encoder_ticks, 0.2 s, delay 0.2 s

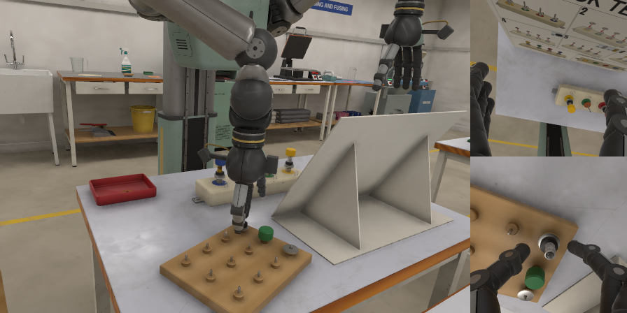R joints 96 42 -123 87 -61 6 9, 565 -310 50, 1 1 -100, -59 80 0, 43, tips 0 -31 145, 23 104 128, 0 30 147, -23 104 128. L joints 124 8 -126 73 -71 40 -119, 621 93 312, 0 0 -100, 0 -100 0, 126, tips 0 76 145, 23 -74 147, 0 -74 147, -23 -74 147. Torso joints 787. Base. Camera 982 -713 357, -71 63 -30, 65 76 7
3138,2524,652,3034,1356,2112,2146,43,0,-31,145,23,104,128,0,30,147,-23,104,128,3453,2143,611,2884,1246,2504,697,126,0,76,145,23,-74,147,0,-74,147,-23,-74,147,787,0,0,2048

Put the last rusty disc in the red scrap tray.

3206,2536,662,3124,1305,2122,2210,43,0,-31,144,23,104,129,0,30,147,-23,104,129,3454,2144,611,2884,1245,2505,697,126,0,76,145,23,-74,147,0,-74,147,-23,-74,147,786,0,0,2048
